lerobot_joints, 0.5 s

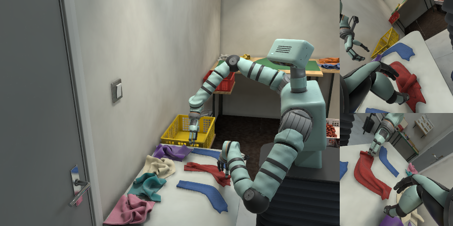R joints 118 38 -140 84 -151 -38 -95, 528 -82 234, 0 0 -100, 3 100 0, 44, tips 13 11 104, 18 68 105, 3 68 105. L joints 27 44 -44 132 63 -80 33, 346 76 162, 1 -3 -100, -52 85 -3, 46, tips 13 -10 104, 17 -69 105, 4 -68 105. Torso joints 227. Base. Camera 160 1434 997, 29 -89 -36, -95 -30 -3
{"right_j1.pos": 118.2, "right_j2.pos": 37.7, "right_j3.pos": -140.4, "right_j4.pos": 84.1, "right_j5.pos": -150.8, "right_j6.pos": -38.3, "right_j7.pos": -95.0, "right_grip.pos": 55, "right_thumb_x.pos": 12.7, "right_thumb_y.pos": 10.8, "right_thumb_z.pos": 104.0, "right_index_x.pos": 17.7, "right_index_y.pos": 67.9, "right_index_z.pos": 105.2, "right_middle_x.pos": 3.5, "right_middle_y.pos": 67.8, "right_middle_z.pos": 105.1, "left_j1.pos": 27.1, "left_j2.pos": 44.0, "left_j3.pos": -43.7, "left_j4.pos": 131.8, "left_j5.pos": 62.5, "left_j6.pos": -79.7, "left_j7.pos": 32.9, "left_grip.pos": 57, "left_thumb_x.pos": 12.6, "left_thumb_y.pos": -10.1, "left_thumb_z.pos": 104.4, "left_index_x.pos": 17.4, "left_index_y.pos": -68.6, "left_index_z.pos": 105.1, "left_middle_x.pos": 3.6, "left_middle_y.pos": -68.2, "left_middle_z.pos": 105.5, "t1.pos": 226.6, "forward.pos": 0.0, "left.pos": 0.0, "turn_left.pos": 0.0}

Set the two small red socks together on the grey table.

{"right_j1.pos": 118.2, "right_j2.pos": 37.7, "right_j3.pos": -140.4, "right_j4.pos": 84.1, "right_j5.pos": -150.8, "right_j6.pos": -38.3, "right_j7.pos": -95.0, "right_grip.pos": 55, "right_thumb_x.pos": 12.8, "right_thumb_y.pos": 10.7, "right_thumb_z.pos": 103.9, "right_index_x.pos": 17.7, "right_index_y.pos": 68.2, "right_index_z.pos": 105.0, "right_middle_x.pos": 3.7, "right_middle_y.pos": 68.1, "right_middle_z.pos": 104.5, "left_j1.pos": 23.1, "left_j2.pos": 41.9, "left_j3.pos": -44.7, "left_j4.pos": 127.0, "left_j5.pos": 57.4, "left_j6.pos": -74.3, "left_j7.pos": 26.6, "left_grip.pos": 58, "left_thumb_x.pos": 12.6, "left_thumb_y.pos": -9.2, "left_thumb_z.pos": 104.0, "left_index_x.pos": 17.4, "left_index_y.pos": -69.4, "left_index_z.pos": 105.3, "left_middle_x.pos": 3.6, "left_middle_y.pos": -68.6, "left_middle_z.pos": 105.5, "t1.pos": 226.4, "forward.pos": 0.0, "left.pos": -0.2, "turn_left.pos": 0.0}
